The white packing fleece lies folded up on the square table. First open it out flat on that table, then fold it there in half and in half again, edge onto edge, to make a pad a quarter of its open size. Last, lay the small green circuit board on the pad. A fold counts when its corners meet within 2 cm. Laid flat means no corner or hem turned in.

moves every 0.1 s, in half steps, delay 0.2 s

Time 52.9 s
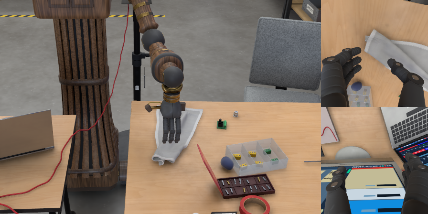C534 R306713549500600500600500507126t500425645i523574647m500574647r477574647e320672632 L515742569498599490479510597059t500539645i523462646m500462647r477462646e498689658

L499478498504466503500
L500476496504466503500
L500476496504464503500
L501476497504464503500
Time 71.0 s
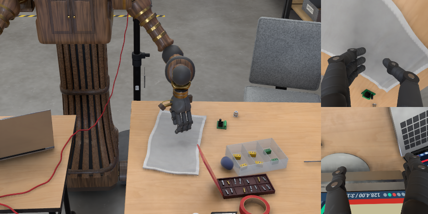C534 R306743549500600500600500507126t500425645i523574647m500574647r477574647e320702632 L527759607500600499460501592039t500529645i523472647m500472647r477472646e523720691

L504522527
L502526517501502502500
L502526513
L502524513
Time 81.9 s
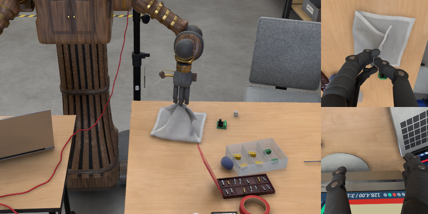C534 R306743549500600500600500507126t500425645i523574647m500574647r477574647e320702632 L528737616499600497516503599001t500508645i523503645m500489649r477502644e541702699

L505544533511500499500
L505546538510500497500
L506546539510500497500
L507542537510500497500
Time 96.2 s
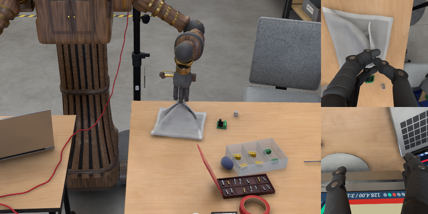C534 R306743549500600500600500507126t500425645i523574647m500574647r477574647e320702632 L529742630501599514516486598000t500507644i523503644m500489649r477502644e544698706

L509532531508500498500
L509534531506500499500
L509536527
L511536521
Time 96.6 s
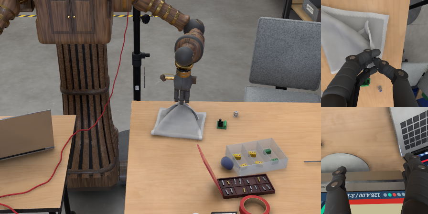C534 R306743549500600500600500507126t500425645i523574647m500574647r477574647e320702632 L531749636503598519516481597000t500507644i523503644m500489649r477502644e545697710

L510536515496500500500
L508534512494500501500
L505532511494500501500
L504530507494500501500
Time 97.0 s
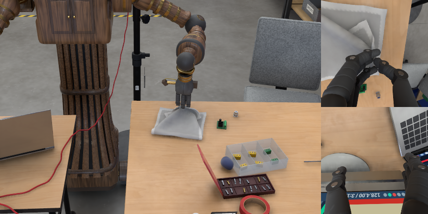C534 R306743549500600500600500507126t500425645i523574647m500574647r477574647e320702632 L533757640502598517516483597000t500507644i523503644m500489649r477502644e546693714

L503530505494500501500
L501526506494500501500
L499516503
hold
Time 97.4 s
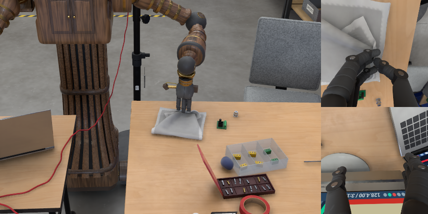C534 R306743549500600500600500507126t500425645i523574647m500574647r477574647e320702632 L534764641502599513516487598000t500507644i523503644m500489649r477502644e547692718

hold
hold
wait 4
L502498504t500493496i500498500m500512495r500499500
L501496506t500502499i500490502m500504497r500490502
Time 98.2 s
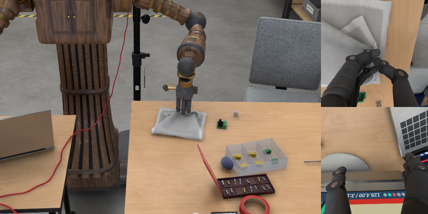C534 R306743549500600500600500507126t500425645i523574647m500574647r477574647e320702632 L534764641502599512516488598000t500507644i523503644m500489649r477502644e546693718

L502496508t500514501i500478503m500492498r500481503
L500496509t500519501i500480502m500486498r500476502
L502496508t500519501i500480501m500485498r500480501
L501496506t500512500m500490499
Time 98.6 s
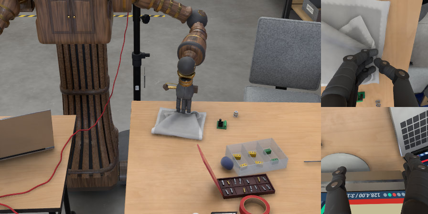C534 R306743549500600500600500507126t500425645i523574647m500574647r477574647e320702632 L534764643502599512516488598007t500512644i523491646m500487647r477491646e549688718

L501496506t500506500m500496500
L500492504t500502500
L498478496503500501500
L492464484504500500500t500504500i500495500m500496500r500495500
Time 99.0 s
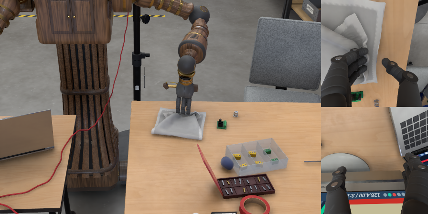C534 R306743549500600500600500507126t500425645i523574647m500574647r477574647e320702632 L534763644502599512516488598034t500527645i523476647m500474647r477476647e551683718

L485458470502500499500t500512500i500487500m500488500r500487500
L476456461497500499500t500512500i500487500m500488500
L467460452492500502500t500510500
L462464445490500503500
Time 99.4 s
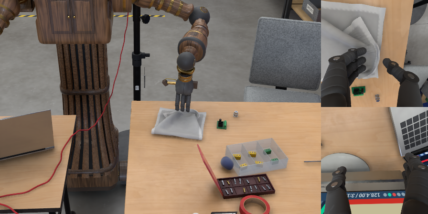C534 R306743549500600500600500507126t500425645i523574647m500574647r477574647e320702632 L532755639502599513516486598046t500532645i523469647m500468647r477468647e548690714

L465472453489500501500
L474478466491500500500
L486488485
L496496496
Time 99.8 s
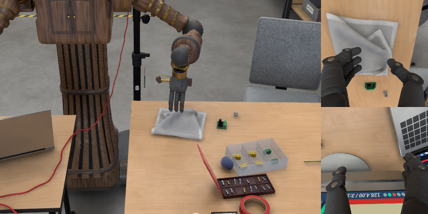C534 R306743549500600500600500507126t500425645i523574647m500574647r477574647e320702632 L524748629501600506516494599059t500539645i523462647m500462647r477463647e541702708

hold
hold
L500504500500492500500t500504500i500496500m500496500r500496500
L500508500498484501500t500510500i500490500m500490500r500489500
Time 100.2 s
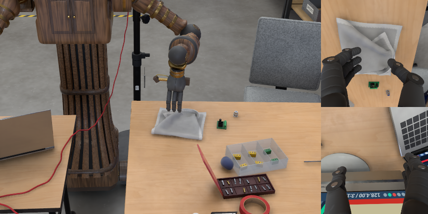C534 R306743549500600500600500507126t500425645i523574647m500574647r477574647e320702632 L523747627501600505516495599059t500539645i523462647m500462647r477463647e540704707

L498512501497476499500m500490500r500490500
L499514503497472499500
L500516500497468499500
L500516500497466499500
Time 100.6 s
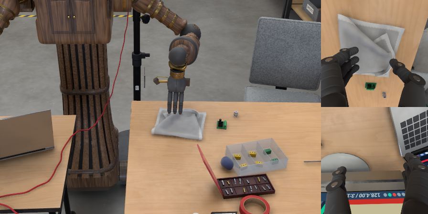C534 R306743549500600500600500507126t500425645i523574647m500574647r477574647e320702632 L523749627500600504502496600075t500547645i523454647m500454647r477454647e540704708

L497516499497466499500
L497516499497466499500
L498516501497466499500
L500516500497468499500
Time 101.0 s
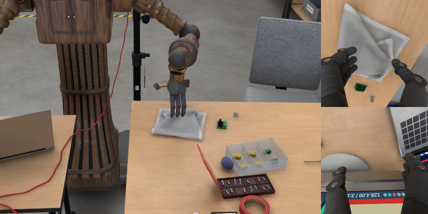C534 R306743549500600500600500507126t500425645i523574647m500574647r477574647e320702632 L523753627500600502477498597079t500549645i523453647m500452647r477452647e539706709

L500516500498470501500
L498516501498474501500
L498518501498480501500
L500522500500486500500
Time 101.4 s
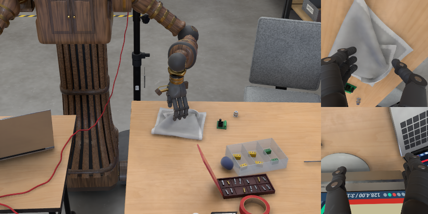C534 R306743549500600500600500507126t500425645i523574647m500574647r477574647e320702632 L523757627500600501454499589079t500549645i523453647m500452647r477452647e538707711

L500526500500492500500
L500526500
L500526500
L500526500
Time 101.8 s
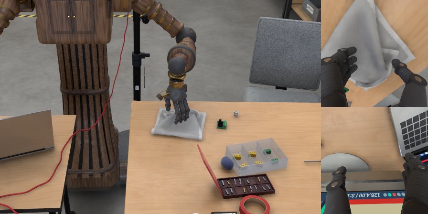C534 R306743549500600500600500507126t500425645i523574647m500574647r477574647e320702632 L522762627499600500446499584079t500549645i523453647m500452647r477452647e535711712

L498516501
hold
hold
L500502500497500499500t500501500
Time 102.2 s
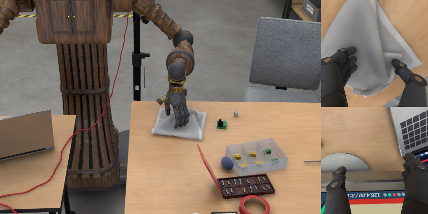C534 R306743549500600500600500507126t500425645i523574647m500574647r477574647e320702632 L522766627499600500446500584079t500549645i523452647m500452647r477452647e532713712

L500504500496500497500t500504500i500496500m500497500r500496500
L497502504t500514500i500486500m500487500r500486500
L498502505t500524498i500478499m500478499r500478499
L498502505500502500500t500531496i500469497m500470497r500470497
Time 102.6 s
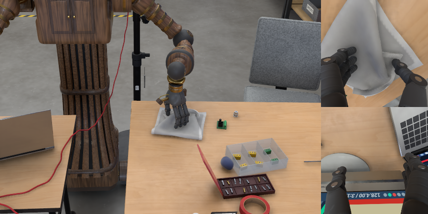C534 R306743549500600500600500507126t500425645i523574647m500574647r477574647e320702632 L522766627501600498446502584082t500550645i523451647m500451647r477451647e533713713

L498502505t500523496i500474495m500474495r500474495
L497502508t500512498i500481495m500481495r500481495
L497500508500502500500t500502501i500499500m500499500r500500501
L498498505t500498502i500508503m500508503r500509503
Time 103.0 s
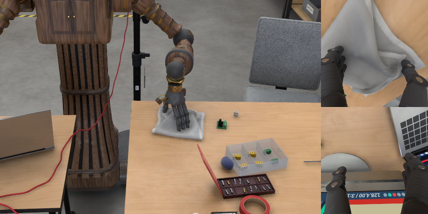C534 R306743549500600500600500507126t500425645i523574647m500574647r477574647e320702632 L522767628501600498447502585126t500577643i523419644m500419644r477419644e533712714

L498498505t500497502i500511504m500511504r500510504
L496500506r500507502
L496500506501502502500m500503501r500503501
L498500505i500502501m500502501
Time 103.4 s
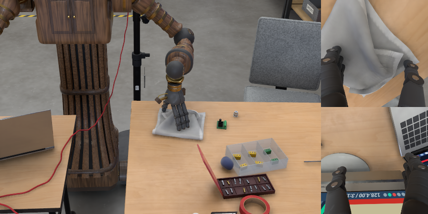C534 R306743549500600500600500507126t500425645i523574647m500574647r477574647e320702632 L521767629501600498448502585126t500576644i523424646m500424646r477424646e534711715

L498500505i500502501r500502501
L498500505m500502501
L498500505500502500500i500502501
L496500506r500502501
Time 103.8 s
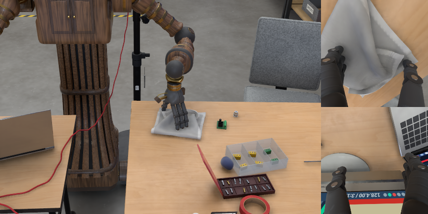C534 R306743549500600500600500507126t500425645i523574647m500574647r477574647e320702632 L521767630500600498448501586126t500575645i523426646m500426646r477426646e535710716

L496500506i500502501
L498500505m500502500
L498500505r500502500
L496502506
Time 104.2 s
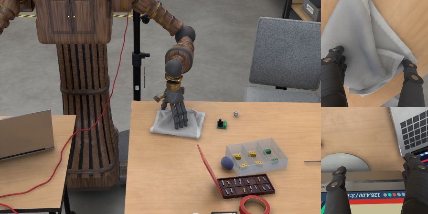C534 R306743549500600500600500507126t500425645i523574647m500574647r477574647e320702632 L520767631501600498449502586126t500575645i523426647m500426647r477426647e535709717

L496502506503502501500i500501500
hold
hold
L501500502500500500500m500500501
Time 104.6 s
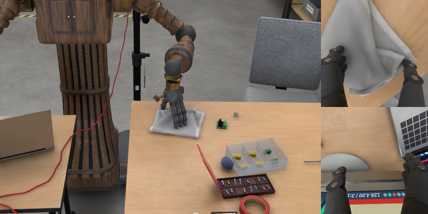C534 R306743549500600500600500507126t500425645i523574647m500574647r477574647e320702632 L520767632500600499450501586126t500575645i523427647m500427646r477427646e535709717

hold
hold
L500498500506500504500r500500501
L500496496510500506500m500499500
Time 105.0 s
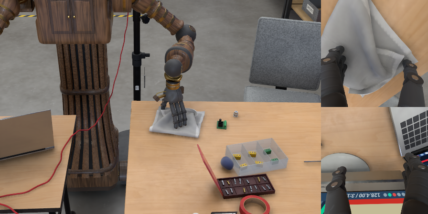C534 R306743549500600500600500507126t500425645i523574647m500574647r477574647e320702632 L520767633501600499450502587126t500575645i523427647m500427647r477427646e536709718

L496498478509500504500i500501500
L489500461i500500501
L484502445i500499500
L482502437
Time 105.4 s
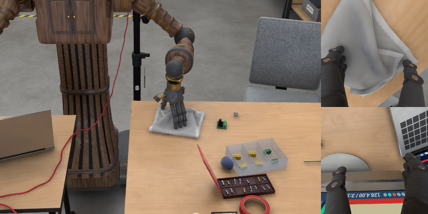C534 R306743549500600500600500507126t500425645i523574647m500574647r477574647e320702632 L519766630498600504450496586126t500575645i523427647m500426647r477426647e530716711

L479502436r500500499
L479502436
L481502436m500500499
L481502436r500499500
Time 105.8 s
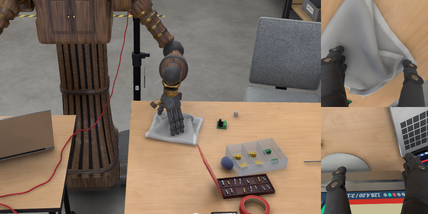C534 R306743549500600500600500507126t500425645i523574647m500574647r477574647e320702632 L515766617498600504450496586126t500575645i523426647m500426647r477427647e517726697

L481502436
L480502434
L480502434
L482502437
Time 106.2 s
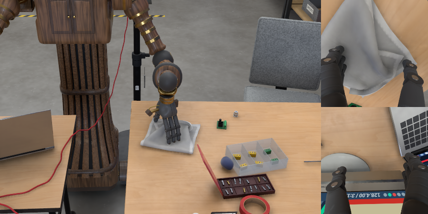C534 R306743549500600500600500507126t500425645i523574647m500574647r477574647e320702632 L511766603498600504450496586126t500575645i523426647m500426646r477425646e505729682

L484502445
L487498455
L492488475r500501501
L498474492498500501500t500496500i500504500m500506501r500505501
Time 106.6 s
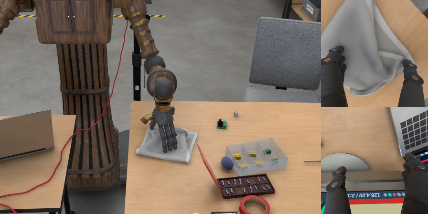C534 R306743549500600500600500507126t500425645i523574647m500574647r477574647e320702632 L507766590498600504450496586126t500575645i523426647m500426646r477425646e498727670

L502460499488502499500t500488500i500512500m500514501r500513500
L504454503479506495500
L509464504484518495500t500490499i500511499m500511499r500509499
L513478503494528496500t500493499i500510499m500510499r500510499
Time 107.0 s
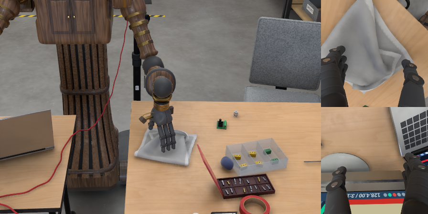C534 R306743549500600500600500507126t500425645i523574647m500574647r477574647e320702632 L507760588499600498451501587116t500568646i523434647m500435647r477434648e500727672

L516490501499534498500t500494500i500511500m500511500r500511500
L516492501499536498500t500494500i500512500m500512500r500512500
L516494501498536496500t500493500i500513500m500512500r500512500
L517494503498536496500t500492500i500512500m500512500r500512500
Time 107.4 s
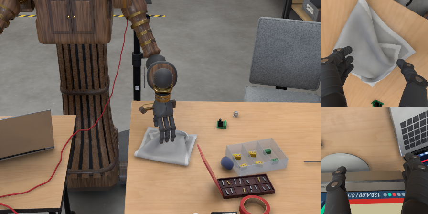C534 R306743549500600500600500507126t500425645i523574647m500574647r477574647e320702632 L510755589500600493471507595094t500560645i523447646m500448647r477447647e504726673

L517494503504536498500t500491500i500512500m500512500r500512500
L516494501508536498500t500491500i500512500m500512500r500512500
L516494501506536499500t500490500i500512500m500512500r500512500
L516494501501536497500t500490500i500511500m500510500r500512500
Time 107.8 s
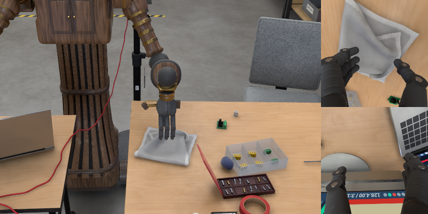C534 R306743549500600500600500507126t500425645i523574647m500574647r477574647e320702632 L513754589500600494498506600072t500552645i523461647m500462647r477460647e506724672

L517494503498534496500t500490500i500505500m500505500r500505500
L517494503499536498500t500489500i500505500m500504500r500505500
L515494504501536497500t500488500
L517496503501536497500t500488500i500502500
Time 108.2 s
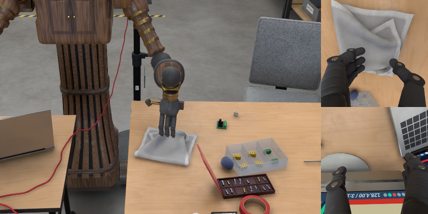C534 R306743549500600500600500507126t500425645i523574647m500574647r477574647e320702632 L517753589501600495525505597052t500541645i523472647m500472647r477471647e509723673

L517496503499536498500t500498499i500502500m500502500r500503500
L515496504499536498500t500495498i500503499m500504499r500504499
L516498505501536497500t500498499i500501500m500501500r500501500
L518498504501536497500t500493499i500502500m500502500r500502500
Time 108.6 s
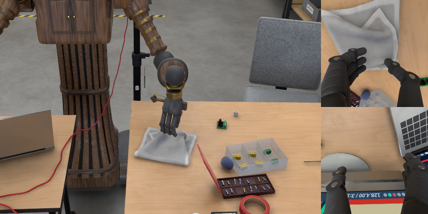C534 R306743549500600500600500507126t500425645i523574647m500574647r477574647e320702632 L521752590501600495551504586040t500532645i523474647m500474647r477475647e512722674

L515496504499536498500t500490498i500503499m500503499r500503499
L515496504499536498500t500498500i500498500m500498500r500498500
L518498504501534497500t500501501
L518498504501534497500i500497501
